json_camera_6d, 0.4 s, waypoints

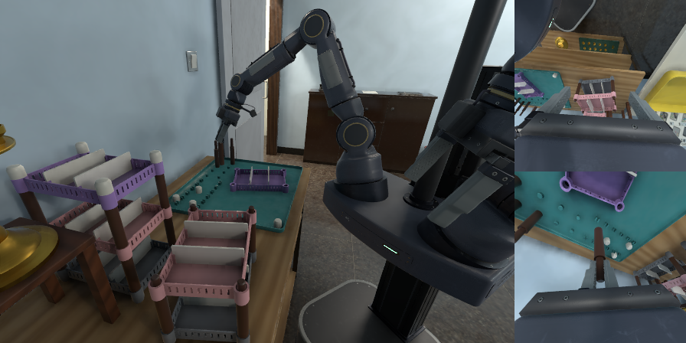R -151 -131 959, -42 87 24, 37 41 -83, 13. L 236 27 336, -40 77 50, -29 42 -86, 110. Base. Camera 1273, 0 -90 -43
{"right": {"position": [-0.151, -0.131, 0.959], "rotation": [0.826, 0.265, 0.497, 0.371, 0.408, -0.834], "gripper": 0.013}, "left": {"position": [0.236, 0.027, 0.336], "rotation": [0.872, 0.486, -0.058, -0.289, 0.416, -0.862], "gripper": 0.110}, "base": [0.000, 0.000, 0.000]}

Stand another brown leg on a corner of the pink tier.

{"right": {"position": [-0.157, -0.104, 0.801], "rotation": [0.796, 0.236, 0.557, 0.448, 0.389, -0.805], "gripper": 0.000}, "left": {"position": [0.236, 0.027, 0.336], "rotation": [0.872, 0.487, -0.057, -0.289, 0.417, -0.862], "gripper": 0.110}, "base": [0.000, 0.000, 0.000]}
